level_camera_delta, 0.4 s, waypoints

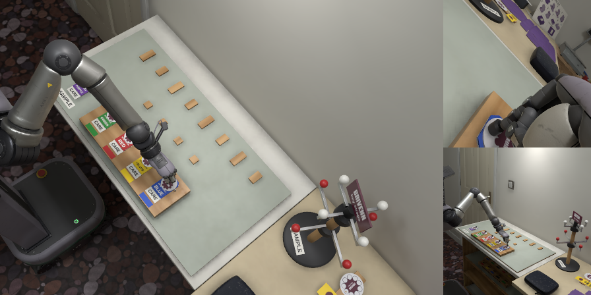R -21 1248 464, 20 97 -11, 62 -22 -75, 0, tips 18 37 67, 15 39 104, 5 37 62, -9 34 56. Base. Camera 1314, 10 90 42, 99 -11 0

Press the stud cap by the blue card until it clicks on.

R499515500t500500500i500500500m500500500r501500500
